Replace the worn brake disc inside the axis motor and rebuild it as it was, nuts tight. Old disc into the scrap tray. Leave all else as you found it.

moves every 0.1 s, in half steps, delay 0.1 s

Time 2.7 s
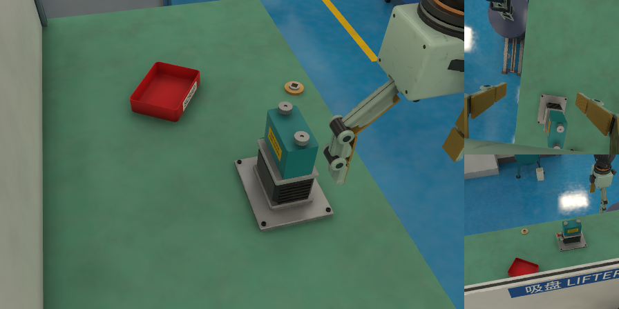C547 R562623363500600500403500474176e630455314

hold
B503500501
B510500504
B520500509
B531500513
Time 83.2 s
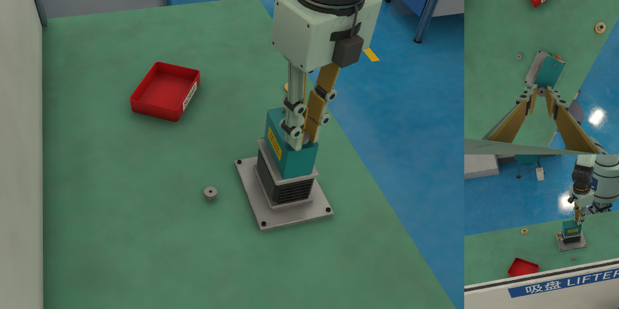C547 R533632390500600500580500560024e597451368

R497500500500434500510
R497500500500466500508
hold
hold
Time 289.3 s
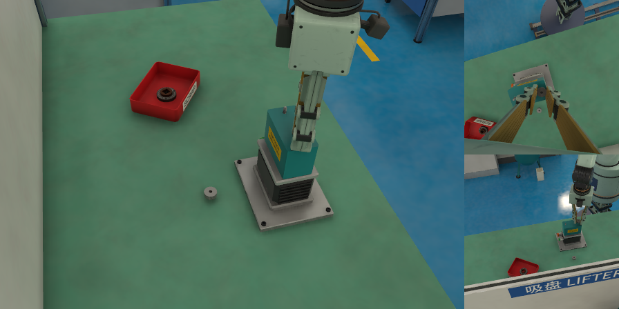C547 R533633390501600500477501403024e596452368

R498500501500580500500
R498500501499580498500
R499500498498580501500
R500500500500580503500
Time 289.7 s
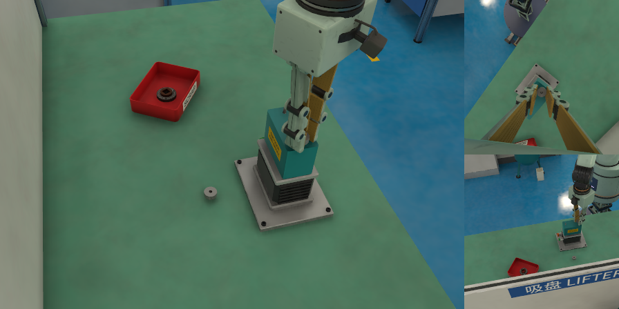C547 R533633390501600500425501434024e596452368

R500500500501580502500
R498500501500580500500
R499500498497580500500
R500500500498580501500
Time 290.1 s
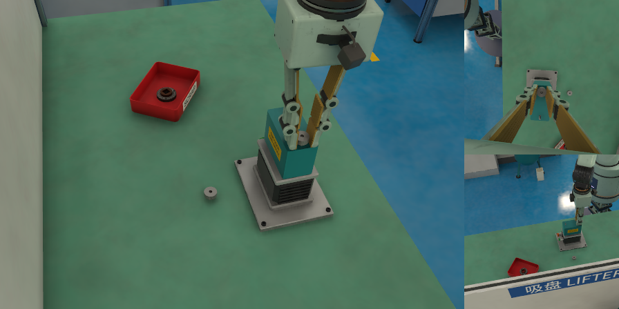C547 R533633390500600501401500489024e597451368

R500500500500582500500
R500500500500580500500
R500500500500580500500
R500500500500580500500
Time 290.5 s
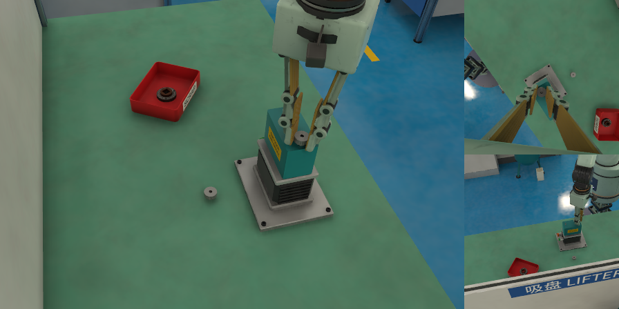C547 R533633390500600500412500548024e596451368

R500500500500582500500
R500500500498580501500
R500500500498580501500
R500500500500580500500
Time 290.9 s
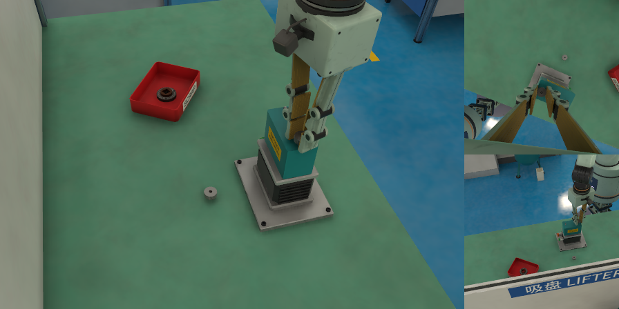C547 R533633390500600500456500590024e597451368

R500500500502580499510
R500500500500560500508
R499500498500526500500
hold
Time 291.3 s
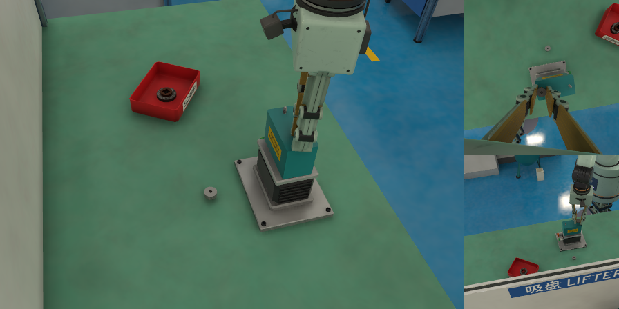C547 R533633390500600500510500600024e596451368

hold
R501500502500478500500
R500500500500446500500
R500500500500426500500
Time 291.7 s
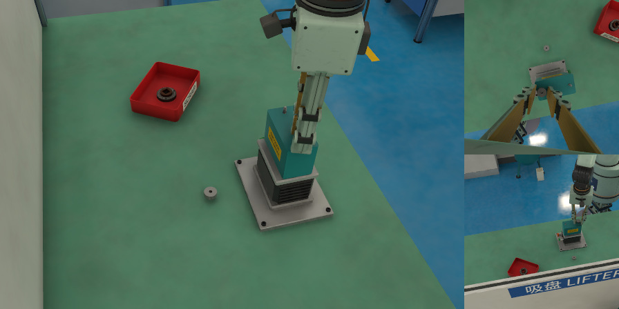C547 R533633390500600500506500600032e596452368

R500500500500420500500
R500500500500418500500
R500500500500420500500
R500500500500420500500
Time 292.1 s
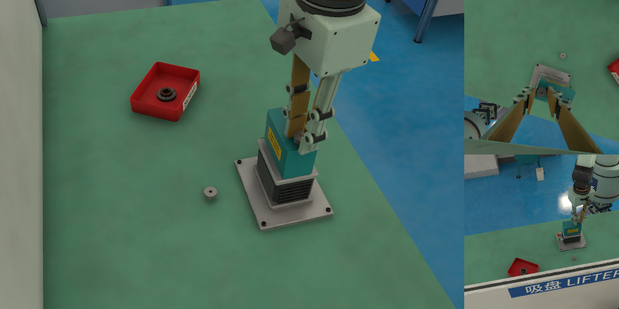C547 R533633390500600500449500586032e596451368

R500500500500420500500
R500500500500420500500
R500500500500420500500
R500500500500420500500
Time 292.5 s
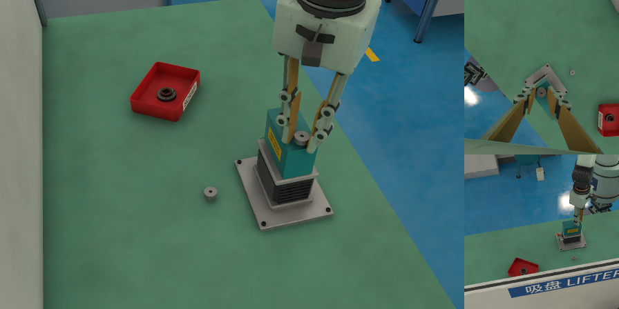C547 R533633390500600500409500542032e597451368

R500500500500418500500
R500500500500418500500
R500500500502420499500
R500500500502420499500
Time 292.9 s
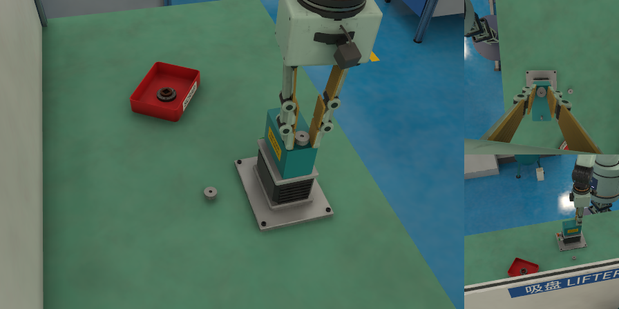C547 R533633390500600500402499481032e597451368

R500500500500420500500
R500500500500420500500
R500500500500420500500
R500500500500420500500
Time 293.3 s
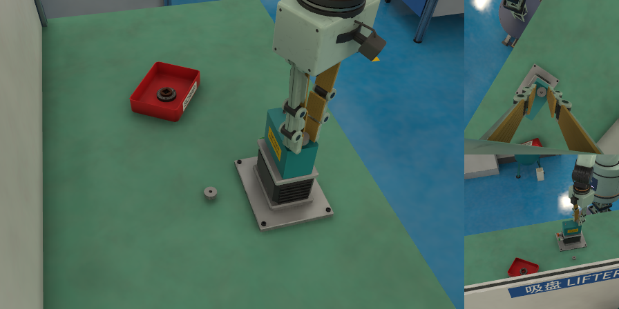C547 R533633390500600500430500428032e596451368

R501500502500420500500
R500500500500420500500
R500500500500420500500
R500500500500420500500
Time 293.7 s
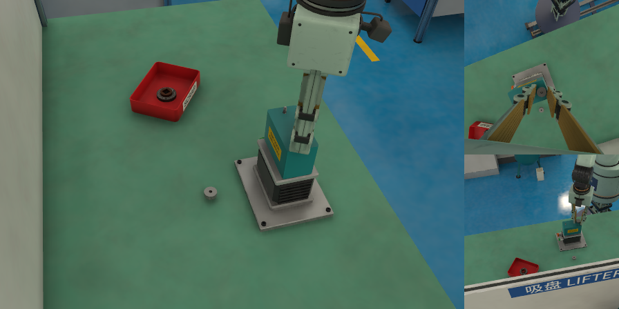C547 R533633390500600500484500401032e597451368

R500500500500420500500
R500500500500420500500
R500500500500420500500
R500500500500420500500
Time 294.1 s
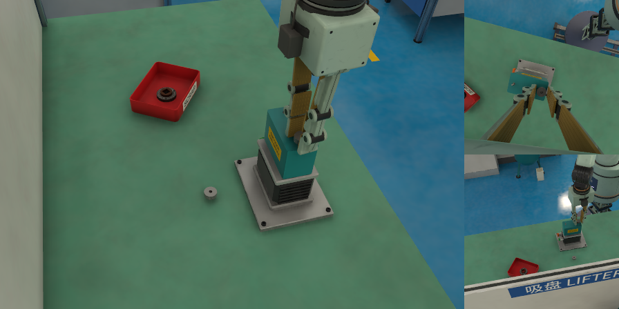C547 R533633390500600500544500410032e597451368

R500500500500418500500
R500500500501418502500
R498500501501420502500
R500498500502420499500
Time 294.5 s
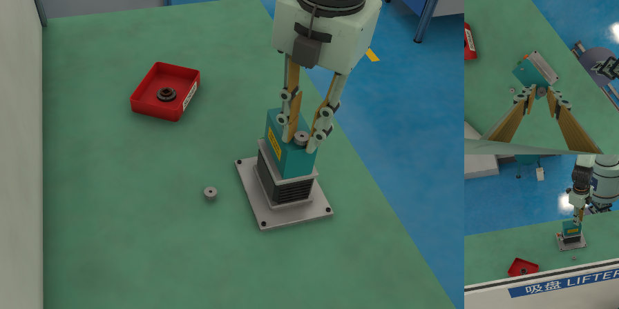C547 R533633390500600500588500452032e597451368

R500500500502420499500
R499500498500420500500
R500500500500420500500
R500500500500420500500
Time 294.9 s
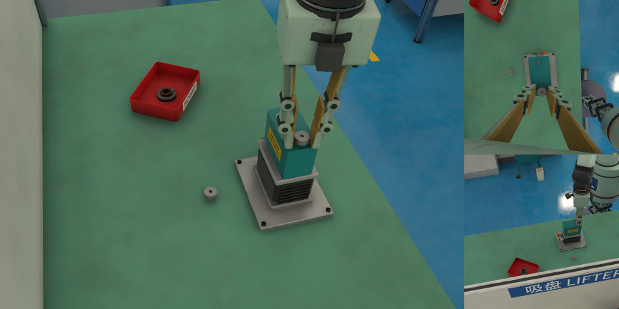C547 R533633390500600500599500511032e596451368

R500500500500438500500
R500500500500470500500
hold
hold
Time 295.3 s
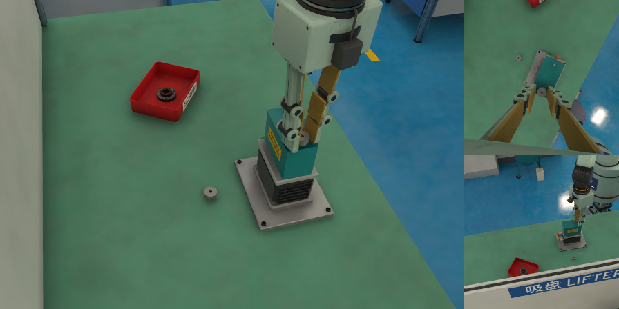C547 R533633390500600500585500552032e596451368

R500500500500502500468
hold
hold
hold
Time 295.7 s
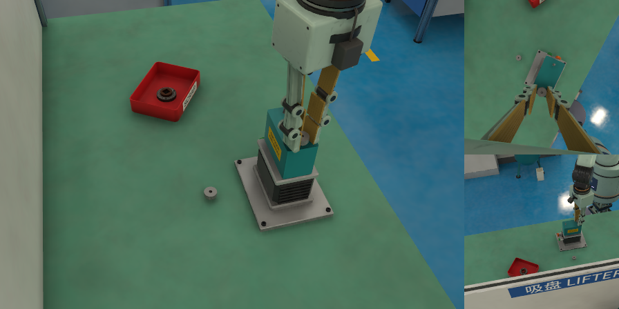C547 R533633390500600500585500552025e596451368

hold
hold
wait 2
R498500501500534500500
R498500501500568500500
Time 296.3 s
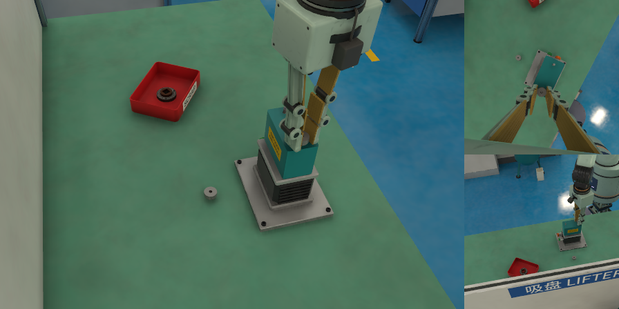C547 R533633390500600500586500552024e596451368

R498500501500580500500
R498500501500582500500
R500500500500582500500
R500500500500582500500
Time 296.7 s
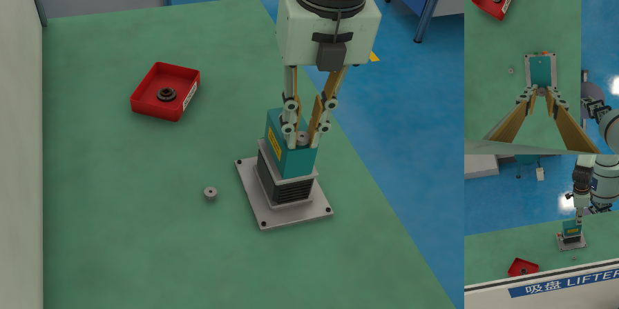C547 R533633390500600500600500499024e596452368

R500500500500582500500
R498500501500580500500
R500500500500580500500
R500500500500580500500
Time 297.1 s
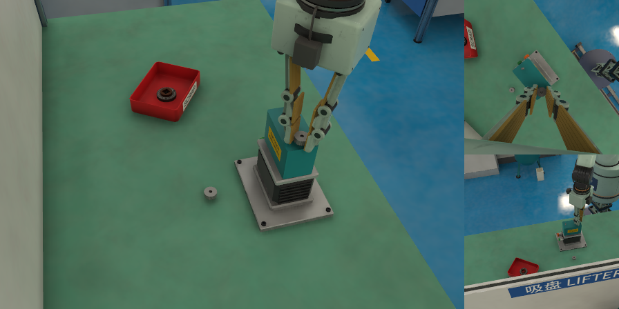C547 R533633390500600500581500442024e596452368

R500500500500574500500
R500500500500554500500
R500500500500534500500
R500500500500528500500
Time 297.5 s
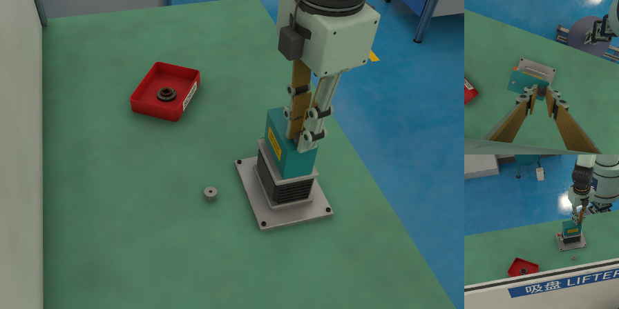C547 R533633390500600500541500409024e596452368

R500500500500526500500
R500500500500526500500
R500500500500526500500
R500500500501526502500
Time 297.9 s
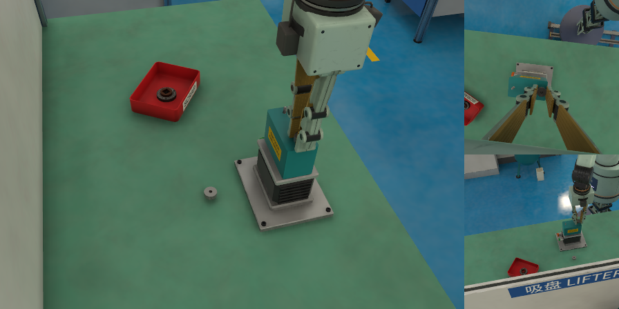C547 R533633390500600500521500402024e596452368

R500500500501532502500
R500500500500552500500
R500500500500570500500
R500500500500580500500
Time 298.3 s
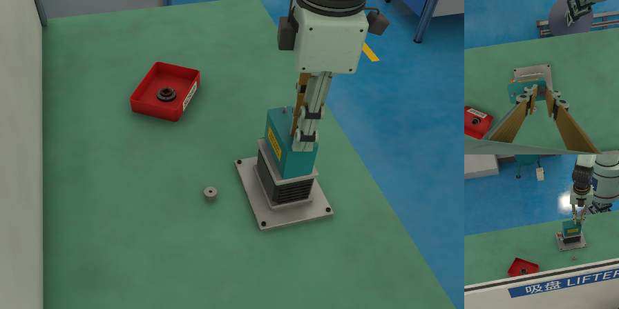C547 R533633390500600500493500400024e596451368

R500500500500580500500
R500500500500580500500
R500500500500564500500
R500500500500542500500
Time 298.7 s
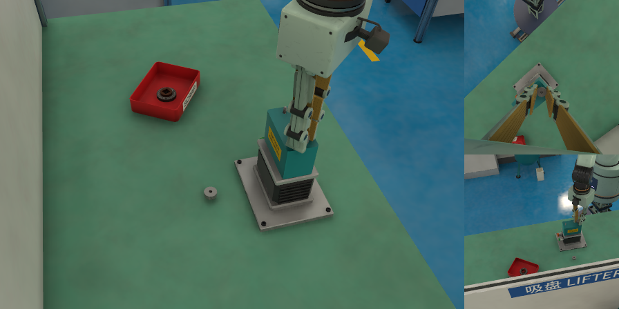C547 R533633390500600500437500422024e596452368

R500500500500530500500
R500500500500528500500
R500500500500526500500
R500500500500526500500
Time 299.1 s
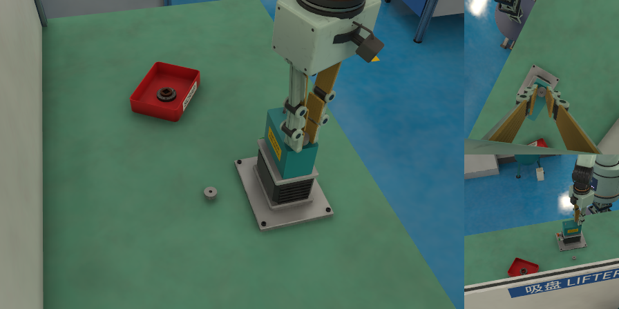C547 R533633390500600500419500442024e596452368

R500500500500528500500
R500500500500528500500
R500500500500526500500
R500500500500526500500
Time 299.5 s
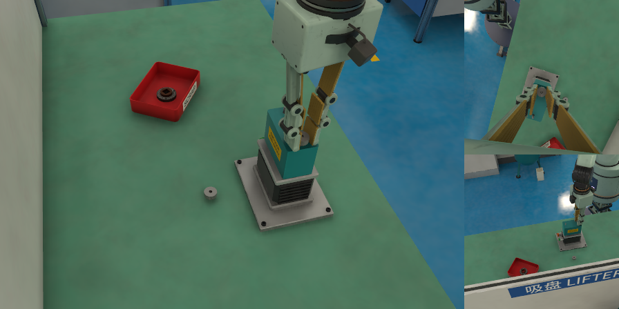C547 R533633390500600500409500459024e596452368

R500500500500500500500
hold
hold
hold
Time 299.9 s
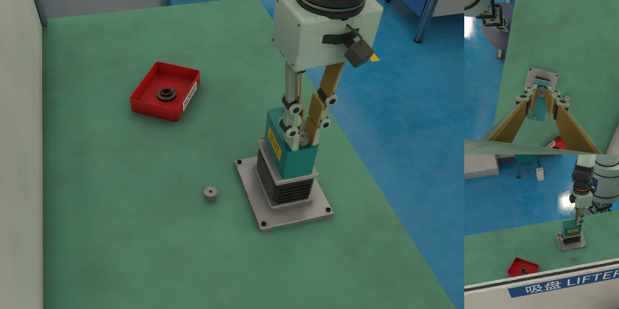C547 R533633390500600500407500464024e596452368

hold
R500500500500504500500
R500500500500534500500
R500500500500564500500
R500500500500578500500
